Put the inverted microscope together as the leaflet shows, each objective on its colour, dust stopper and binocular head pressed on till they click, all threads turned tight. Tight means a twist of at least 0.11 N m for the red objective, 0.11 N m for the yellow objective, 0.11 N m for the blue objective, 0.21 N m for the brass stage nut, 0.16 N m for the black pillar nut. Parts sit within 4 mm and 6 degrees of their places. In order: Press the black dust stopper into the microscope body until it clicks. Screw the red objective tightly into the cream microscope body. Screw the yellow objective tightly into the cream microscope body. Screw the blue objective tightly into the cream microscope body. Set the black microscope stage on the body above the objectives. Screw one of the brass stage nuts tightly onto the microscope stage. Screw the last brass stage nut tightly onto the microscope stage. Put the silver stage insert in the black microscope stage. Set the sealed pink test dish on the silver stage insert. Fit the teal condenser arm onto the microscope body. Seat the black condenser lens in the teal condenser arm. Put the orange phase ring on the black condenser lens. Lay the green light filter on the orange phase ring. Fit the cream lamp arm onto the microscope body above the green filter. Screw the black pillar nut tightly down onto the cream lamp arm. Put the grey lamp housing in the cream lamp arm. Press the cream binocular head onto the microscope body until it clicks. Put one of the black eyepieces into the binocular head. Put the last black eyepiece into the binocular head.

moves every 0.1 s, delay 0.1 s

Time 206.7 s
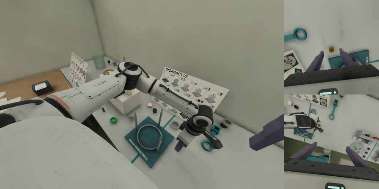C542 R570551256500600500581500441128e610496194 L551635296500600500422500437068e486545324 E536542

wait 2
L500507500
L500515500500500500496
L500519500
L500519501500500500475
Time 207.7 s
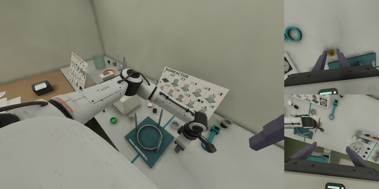C542 R570551256500600500581500441128e610496194 L551646296500600500422500437043e486551323 E536542

L500500500500500500477
hold
hold
hold
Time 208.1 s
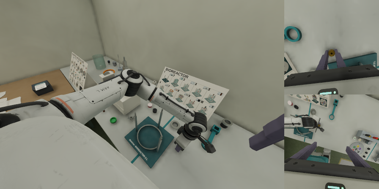C542 R570551256500600500581500441128e610496194 L551646296500600500422500438027e486551323 E536542

hold
L500500500500500500504
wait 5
L500492500e501492501
L500484500500499500500
L500475501500497500500
L500469500500495500500
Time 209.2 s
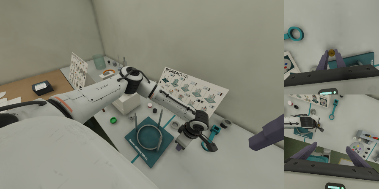C542 R570551256500600500581500441128e610497194 L551642296500600500423500437027e486549323 E536542

L500459500500492500500
L500452500500489501500e497473504
L500449500500488501500e498471503
L500449500500488500500e496471502
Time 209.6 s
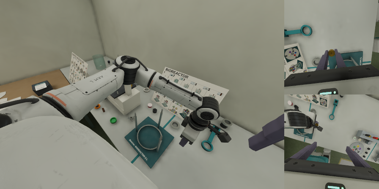C542 R570551256500600500581500441128e610497194 L551623297500600500432500426027e484540325 E536542

L499450500500488500500
L498450500500488501500
L493450502500487501500
L487452503500485500500
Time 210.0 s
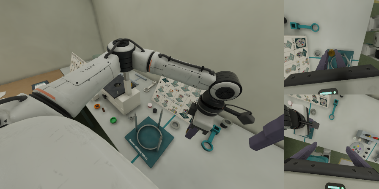C542 R570551256500600500581500441128e610497194 L551600297500600500448500415027e482527326 E536542

L477458506500484500500e477477506
L468465509500484501500e468478508
L460474510499484501500e461484509
L455483511499485501500
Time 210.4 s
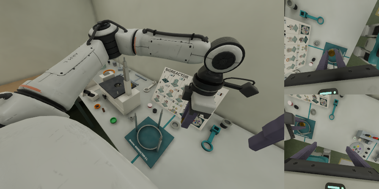C542 R570551256500600500581500441128e610497194 L539582300500600501470501405027e472517329 E536542

L452492513500486501500
L450498513500487501500
L450500513500488501500
L451500515500488501500e448503499
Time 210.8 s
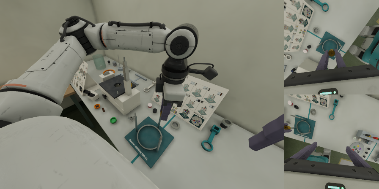C542 R570551256500600500581500441128e610497194 L517579305500600500491500400027e450515332 E536542

L452501518500488501500e446505495
L454501521500488501500e447509492
L456500525499487501500
L459500530500487501500
